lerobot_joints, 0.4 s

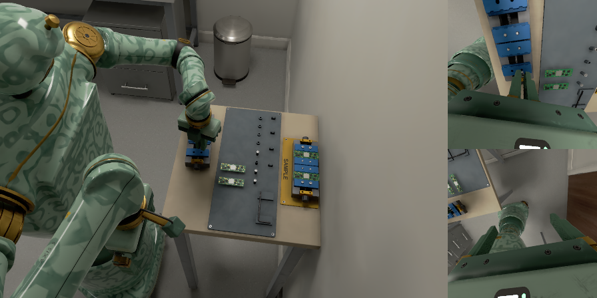R joints 136 54 -95 125 -98 120 -148, 348 -212 1155, 0 0 -100, 0 -100 0, 110. L joints 60 39 -57 126 126 -144 -155, 389 162 925, 1 -1 -100, 96 -28 1, 7. Torso joints 306. Base. Camera 525 -419 1804, -6 55 -83, 99 13 1
{"right_j1.pos": 136.1, "right_j2.pos": 53.6, "right_j3.pos": -95.4, "right_j4.pos": 125.1, "right_j5.pos": -98.5, "right_j6.pos": 120.4, "right_j7.pos": -148.4, "right_grip.pos": 100, "left_j1.pos": 60.1, "left_j2.pos": 38.7, "left_j3.pos": -56.7, "left_j4.pos": 125.5, "left_j5.pos": 125.7, "left_j6.pos": -144.2, "left_j7.pos": -155.1, "left_grip.pos": 6, "t1.pos": 305.9, "forward.pos": 0.0, "left.pos": 0.0, "turn_left.pos": 0.0}

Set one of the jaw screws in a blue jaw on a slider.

{"right_j1.pos": 136.1, "right_j2.pos": 53.6, "right_j3.pos": -95.4, "right_j4.pos": 125.1, "right_j5.pos": -98.5, "right_j6.pos": 120.4, "right_j7.pos": -148.4, "right_grip.pos": 100, "left_j1.pos": 58.7, "left_j2.pos": 38.5, "left_j3.pos": -56.5, "left_j4.pos": 125.4, "left_j5.pos": 124.3, "left_j6.pos": -144.0, "left_j7.pos": -155.5, "left_grip.pos": 0, "t1.pos": 305.9, "forward.pos": -0.1, "left.pos": 0.0, "turn_left.pos": 0.0}
